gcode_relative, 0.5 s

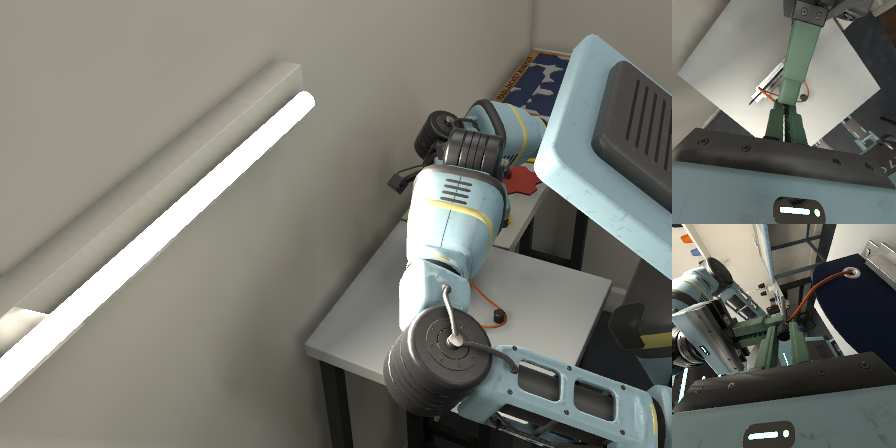R 491 12 169, -53 81 -26, 14 -22 -97, 17. L 475 35 171, 15 -21 -97, -84 -54 -1, 5. Base. Camera 123 891 969, 44 -65 -63, -86 -50 -9

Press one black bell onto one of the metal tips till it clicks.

T1 G91 G1 X0.0 Y0.0 Z0.0 A0.0 B0.0 C0.0 S35.9
T2 G91 G1 X0.0 Y0.0 Z0.0 A0.0 B0.0 C0.0 S0.0
